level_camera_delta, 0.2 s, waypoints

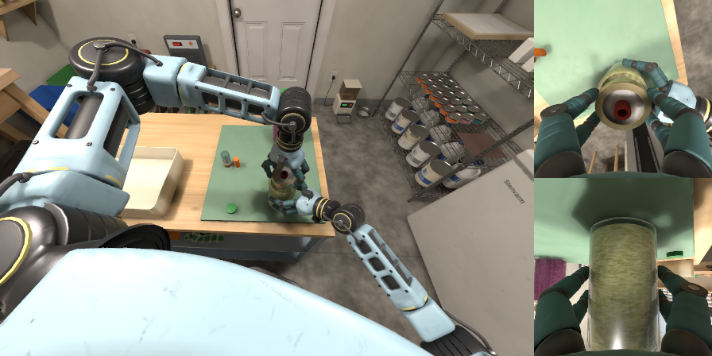R 57 540 287, -68 45 58, -64 0 -77, 82, tips 18 -49 131, 19 50 132, -19 50 132, -19 -50 132. L 51 439 292, 0 100 1, 89 0 -45, 59, tips 20 37 130, 19 -38 131, -19 -38 131, -19 38 131. Base. Head 21 57. Camera 1427, 0 84 54, 100 0 0

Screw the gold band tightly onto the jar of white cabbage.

R500505501500500499485t500541493i500438481m500437480r500562481 L499507499499578500485t499481497i501531493m500531493r501468492 B500500500
